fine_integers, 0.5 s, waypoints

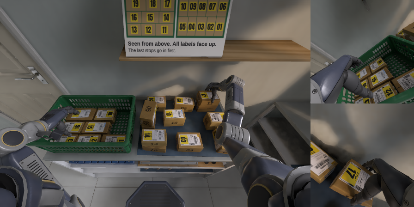R 690 -389 152, 1 1 -100, 100 4 1, 96, tips 15 -14 122, 21 104 125, 4 102 126, -13 101 121, -27 98 106. L 385 384 279, 25 0 -97, -97 -1 -25, 92, tips 15 6 124, 21 -100 125, 4 -100 125, -12 -101 121, -28 -99 105. Base. Head 0 50. Camera 110 0 749, 64 0 -77, 0 -100 0
68959,-38932,15244,-21777,-22607,-159,9600,1497,-1416,12208,2084,10422,12458,397,10169,12579,-1266,10128,12137,-2731,9821,10552,38549,38400,27913,-20991,20772,-2590,9174,1516,646,12433,2079,-10017,12547,381,-10038,12548,-1246,-10072,12143,-2777,-9853,10539,0,0,0,-2,8706

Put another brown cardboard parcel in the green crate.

67098,-32396,18585,-21796,-22616,-155,8721,1499,1386,12652,2076,9174,12752,417,9544,12630,-1255,9646,12207,-2768,9939,10544,38622,38394,27887,-20991,20773,-2583,9111,1511,654,12431,2072,-9958,12526,387,-9997,12545,-1241,-10139,12137,-2760,-9870,10543,-11,-1,3,29,8703
